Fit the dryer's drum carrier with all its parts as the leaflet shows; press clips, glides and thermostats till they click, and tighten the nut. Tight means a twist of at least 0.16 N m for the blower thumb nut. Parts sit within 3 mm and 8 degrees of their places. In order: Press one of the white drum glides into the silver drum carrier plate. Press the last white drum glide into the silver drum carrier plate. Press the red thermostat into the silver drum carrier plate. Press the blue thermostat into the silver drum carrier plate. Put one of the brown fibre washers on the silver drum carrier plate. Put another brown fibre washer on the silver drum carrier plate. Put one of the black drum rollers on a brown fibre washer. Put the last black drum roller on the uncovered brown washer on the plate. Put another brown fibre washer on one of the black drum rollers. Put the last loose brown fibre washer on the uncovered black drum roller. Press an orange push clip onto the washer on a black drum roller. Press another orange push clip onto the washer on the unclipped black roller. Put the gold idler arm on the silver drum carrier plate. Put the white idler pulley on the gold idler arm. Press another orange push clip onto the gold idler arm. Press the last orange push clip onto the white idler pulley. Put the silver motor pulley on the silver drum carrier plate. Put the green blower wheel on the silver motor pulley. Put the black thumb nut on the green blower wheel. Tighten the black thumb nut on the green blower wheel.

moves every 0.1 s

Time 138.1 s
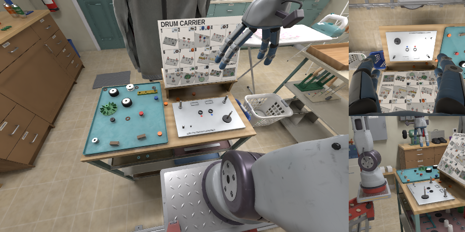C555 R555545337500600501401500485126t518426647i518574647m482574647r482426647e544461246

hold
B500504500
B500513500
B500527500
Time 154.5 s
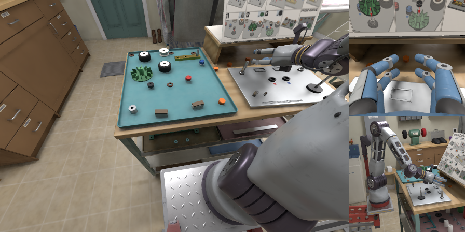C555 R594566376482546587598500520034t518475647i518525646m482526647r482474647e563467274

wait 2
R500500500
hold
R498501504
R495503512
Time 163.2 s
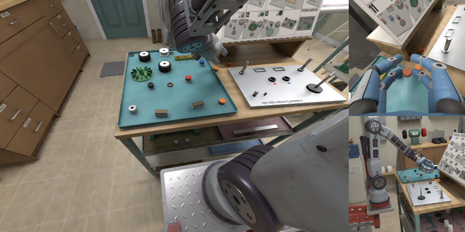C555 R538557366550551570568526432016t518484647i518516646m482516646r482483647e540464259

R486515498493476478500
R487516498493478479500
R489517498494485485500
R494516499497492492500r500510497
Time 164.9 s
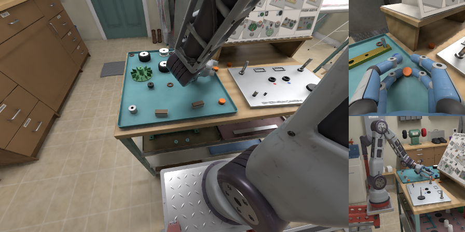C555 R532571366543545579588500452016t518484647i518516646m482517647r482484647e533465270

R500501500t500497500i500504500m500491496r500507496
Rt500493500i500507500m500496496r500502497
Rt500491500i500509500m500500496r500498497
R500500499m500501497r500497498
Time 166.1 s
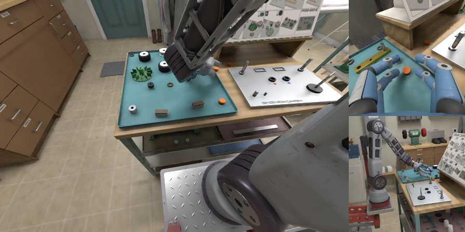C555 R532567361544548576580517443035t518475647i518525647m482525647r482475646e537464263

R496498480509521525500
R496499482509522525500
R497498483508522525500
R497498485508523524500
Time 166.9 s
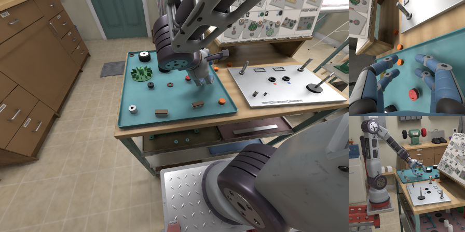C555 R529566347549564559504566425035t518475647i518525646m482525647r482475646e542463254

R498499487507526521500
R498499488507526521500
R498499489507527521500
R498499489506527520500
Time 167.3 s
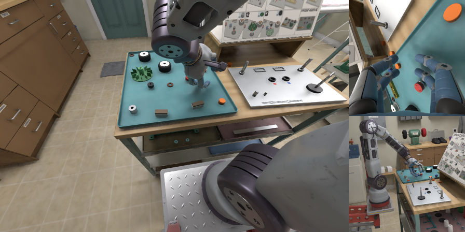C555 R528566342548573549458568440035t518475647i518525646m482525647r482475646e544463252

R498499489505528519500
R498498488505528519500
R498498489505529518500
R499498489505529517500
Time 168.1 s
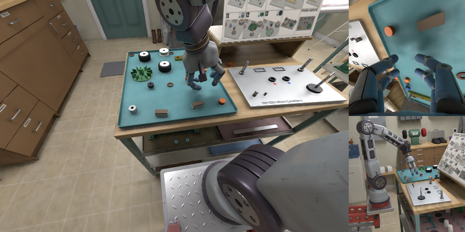C555 R526565332536590524407535509035t518475647i518525646m482525647r482475646e547464246

R499499488502531515500
R499499488501531515500
R498498487500531514500
R498498486500531513500
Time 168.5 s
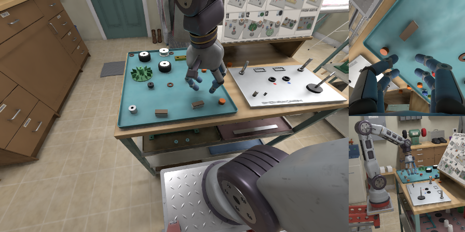C555 R525565326524596512414515549035t518475647i518525646m482525647r482475646e548464243

R498499485499532513500
R498499484499532513500
R498499483498531512500
R498499483498529511500
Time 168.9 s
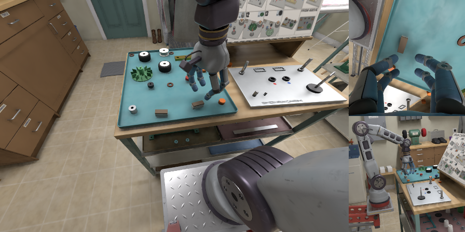C555 R524564320510599503443503582035t518475647i518525646m482525647r482475646e549465237

R498499485498523509500
R499499488499516507500
R499500493499508504500
hold
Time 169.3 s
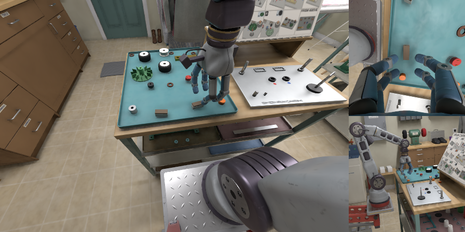C555 R523564314500600500465500593035t518475647i518525646m482525647r482475646e550466231

hold
hold
R501509499500502499500t500503500i500497500m500497500r500503500
R501518498500504499500t500504499i500495499m500494499r500505499
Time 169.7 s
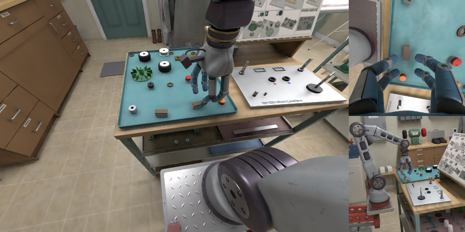C555 R523565314500600500465500594034t518475647i518525646m482525647r482475646e550466232

R501521498t500514496i500480494m500480494r500519494
R501516499t500501500i500499500m500499500r500501500
R501509499500501500500t500506499i500492498m500492498r500508498
Rt500494502i500509503m500509503r500492503
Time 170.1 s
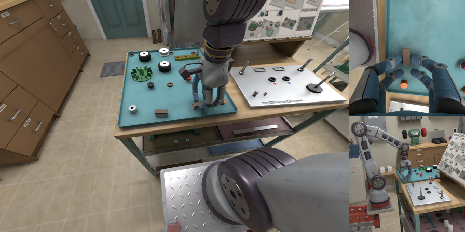C555 R523572314501600500468501595018t518482645i518516645m482516645r482484644e549465235

Ri500506502
hold
hold
R499500500t500503500i500496500m500496500r500503500
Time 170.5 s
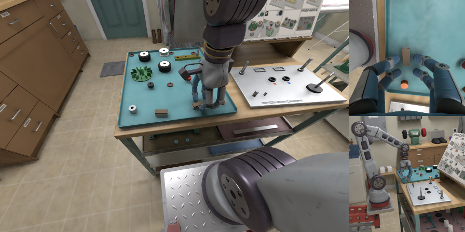C555 R523572314501600500469501595027t518478646i518521647m482522647r482479646e549465235

R499500499t500507500i500492500m500492500r500507500
Rt500510500i500495500m500495500r500510500
Rt500504500i500495500m500495500r500504500
Rt500504500i500495500m500495500r500504500
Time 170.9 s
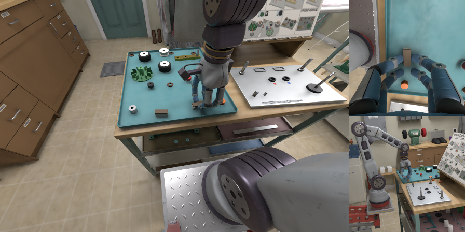C555 R523572313501600500469501595014t518486647i518516647m482515647r482486646e549465235

R500499500t500503498i500492497m500493497r500505498
R500493500t500509496i500486494m500487494r500512495
R502486501t500513493i500480490m500483491r500517491
R512487507i500482492m500487494r500513494
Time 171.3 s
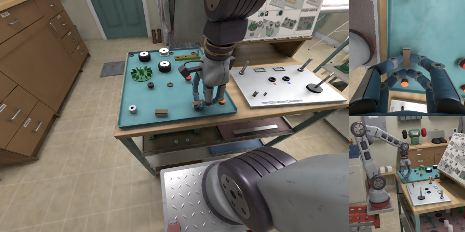C555 R523569314501600500469500595011t518486646i518513646m482506643r482494643e549466233

R524494513500502500500t500514494i500481492r500511495
R536498520500503500500
R544497524500503500500t500513495
R549496526500503500500
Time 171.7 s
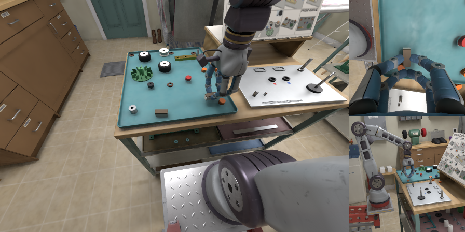C555 R536567321500600500472500596011t518487646i518514646m482505643r482494643e544465236

R550496527500504500500
R550496527500504499500
R550497527500503499500
R550497527501503499500
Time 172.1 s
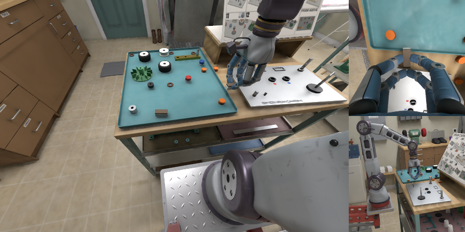C555 R557565332500600499476501597011t518487646i518513646m482505643r482494643e542464248

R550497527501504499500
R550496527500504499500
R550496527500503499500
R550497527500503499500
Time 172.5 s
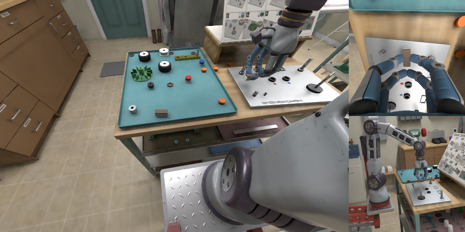C555 R577564342500600500481500598011t518487646i518513646m482505643r482494643e546464262

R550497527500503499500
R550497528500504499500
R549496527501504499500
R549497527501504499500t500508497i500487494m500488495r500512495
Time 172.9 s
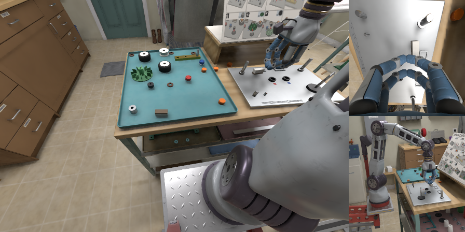C555 R597562353500600500486500599000t518493644i518505643m482505643r482494643e555467276

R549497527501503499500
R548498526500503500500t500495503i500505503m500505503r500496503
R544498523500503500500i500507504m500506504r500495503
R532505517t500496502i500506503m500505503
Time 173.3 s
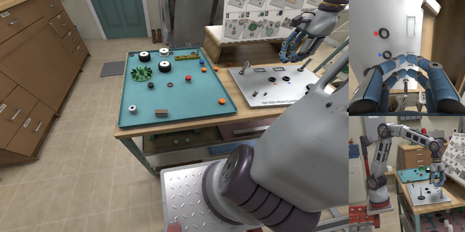C555 R617561364499600500491500600002t518490646i518508645m482508645r482492646e567472289

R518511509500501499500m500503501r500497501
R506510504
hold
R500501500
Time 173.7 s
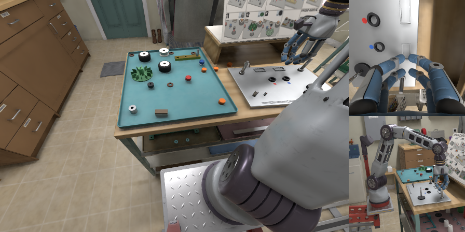C555 R621564366500600499492501600006t518489646i518511647m482511646r482489647e570475292

R500500500
hold
R494499500500496500500t500496500i500504500m500504500r500496500
R485498501500488500500t500493500i500507500m500507500r500493500
R474495501501479500500t500490500i500510500m500510500r500490500
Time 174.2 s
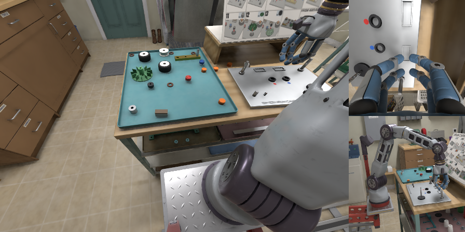C555 R619564366500600500485500599013t518485647i518514647m482514646r482486647e569474292

R466494502501472500500t500491500i500510500m500509500r500491500
R460493501500468500500
R458493502499466500500
R458492502500466500500i500501500
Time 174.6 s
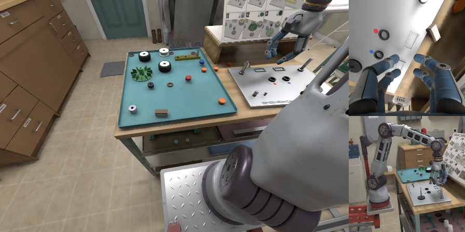C555 R604561367501600500445500584031t518477647i518523647m482523646r482477647e561471287

R459493502500466501500m500501500r500499500
R460494501500467501500
R461494501500468501500
R468499502500474500500
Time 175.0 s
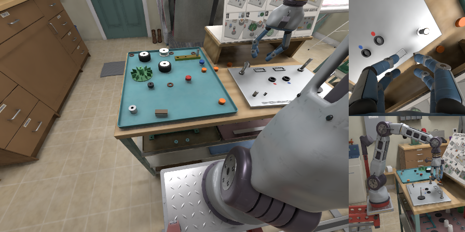C555 R587559368501600501413500550031t518477647i518524647m482523646r482477647e555468283

R478507501500482500500
R489510501500491501500
R496506500500497501500
hold
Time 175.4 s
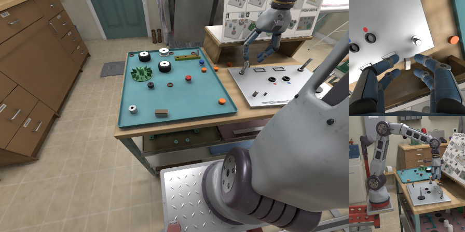C555 R581561368500600500406500534031t518477647i518524647m482523646r482477647e553468283

hold
hold
R500505499500499500500
R499511497500498500500
R499514496500498500500
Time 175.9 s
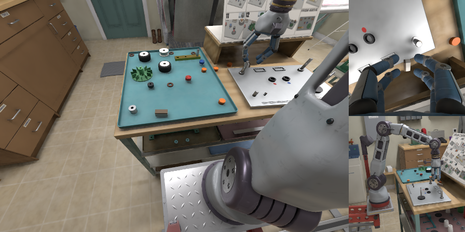C555 R581563367500600500406500533031t518477647i518524647m482523646r482477647e553468283

R499513497500498500500
R500512499
R500512500
R500511500
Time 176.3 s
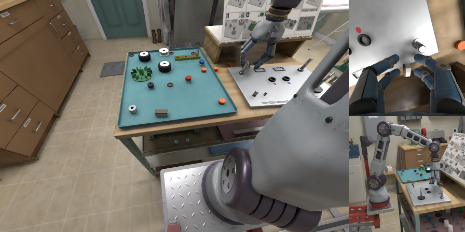C555 R581568367500600500405500531031t518477647i518524647m482523646r482477647e553469285

R500510500
R500506500
hold
hold
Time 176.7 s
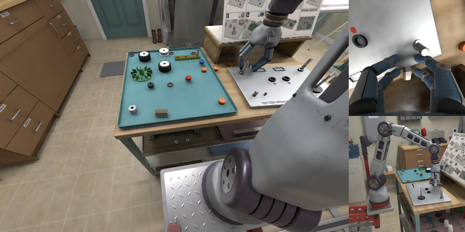C555 R581571367500600500405500531031t518477647i518524647m482523646r482477647e554469285

hold
Rt500503500i500496500m500497500r500504500
Rt500507500i500493500m500493500r500507500
Rt500510500m500490500r500510500
Rt500505500i500495500m500495500r500505500
Rt500504500i500495500m500495500r500505500
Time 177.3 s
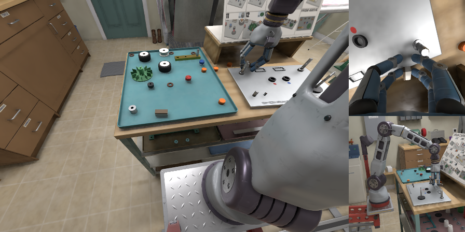C555 R581571367500600500405500531016t518485647i518517647m482517647r482484647e554469285

Rt500502499i500495498m500496498r500505498
Rt500505498i500491496m500490496r500510496
Rt500509496i500487494m500484493r500516493
Ri500488495m500484493r500516493
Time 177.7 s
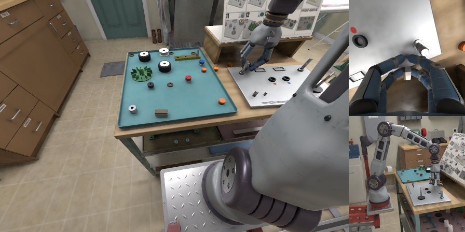C555 R581571367500600500405500531001t518491644i518508643m482515646r482485646e554469285

Ri500493497
Rm500485494
hold
R500497500
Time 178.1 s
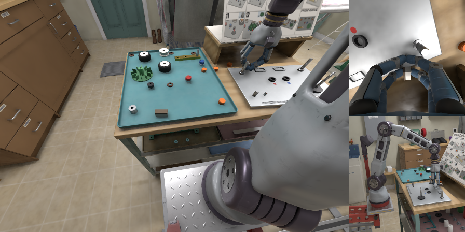C555 R581571367500600500405500531000t518492644i518505642m482515646r482485646e554469285

R500491500
R500485500
R500482501
R500479499
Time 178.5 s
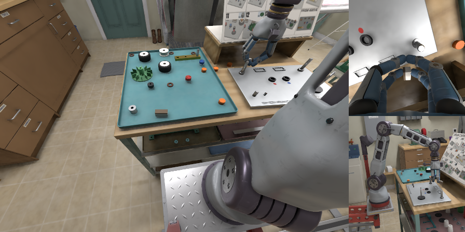C555 R581565367500600500405500531000t518492644i518505642m482515646r482485646e553468284

R500476495
R500473486500499500500
R500472474500497500500
R500480464500496500500
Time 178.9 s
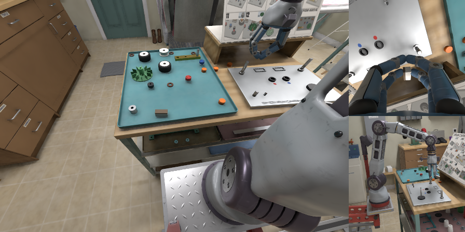C555 R581554359500600501404500529000t518492644i518505642m482515646r482485646e551466276

R500494457499496500500
R499511460499496500500
R500524469500497500500
R500530481500498500500
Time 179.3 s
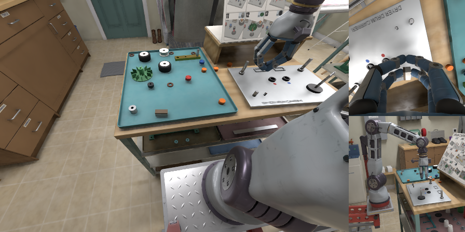C555 R581560345500600501403500524000t518492644i518505642m482515646r482485646e547464263

R500526491
R500516498
R500507500
hold
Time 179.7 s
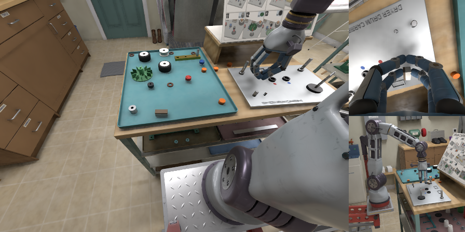C555 R581566344500600501403500524000t518492644i518505642m482515646r482485646e547464264

hold
R500500500
R500501500
R500505500
R500510500
R500511500
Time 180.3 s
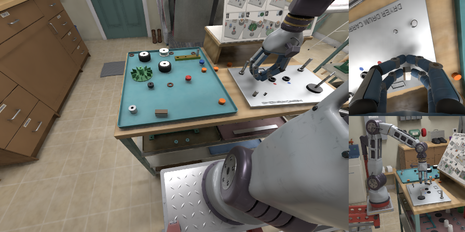C555 R581568344500600500403500524000t518492644i518505642m482515646r482485646e548464265

R500508500
R500506500
R500506500
R500505500
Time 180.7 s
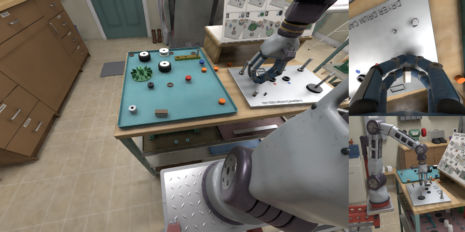C555 R581571344500600501403500524000t518492644i518505642m482515646r482485646e548464266

hold
hold
hold
Rt500500499i500499499m500488495r500513494
R500499500t500490502i500510503m500500499r500500498
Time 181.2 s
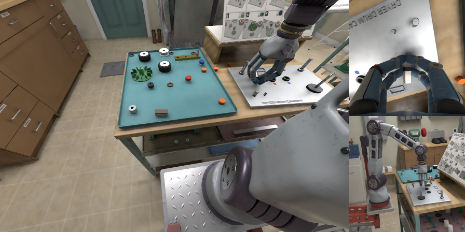C555 R581571344500600501403500524000t518492644i518505642m482515646r482485646e548464266

Rt500479503i500524504m500514501r500487500
Rt500477503i500527504m500518501r500482501
Rt500484501m500518501r500483501
R500499501m500509500r500490500
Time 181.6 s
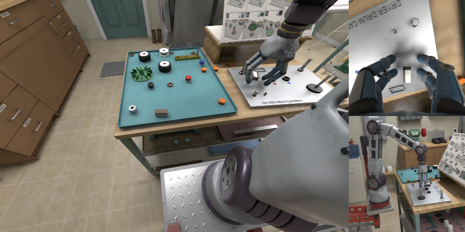C555 R581571344500600501403500524047t518468647i518531646m482532647r482468647e548464266

R500493501r500497500
R500486500500501500500
R501479500500506500500
R502477502500513500500
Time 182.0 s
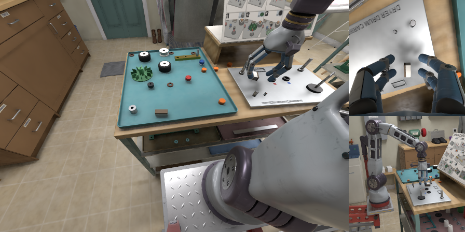C555 R581564344500600501404500529050t518467646i518533646m482534646r482467646e548464264

R503478504500522500500
R504483504499529500500
R505487505499533500500
R505490505500534500500
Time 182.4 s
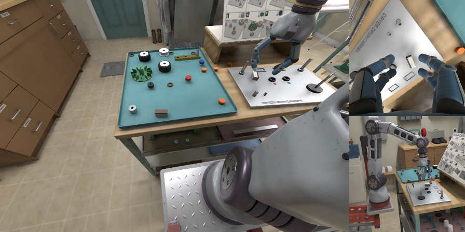C555 R582558346500600500424500565050t518467646i518533646m482534646r482467646e547464264

R505494505500533500500
R505496505500533500500
R505500505500533500500
R504502505500534500500
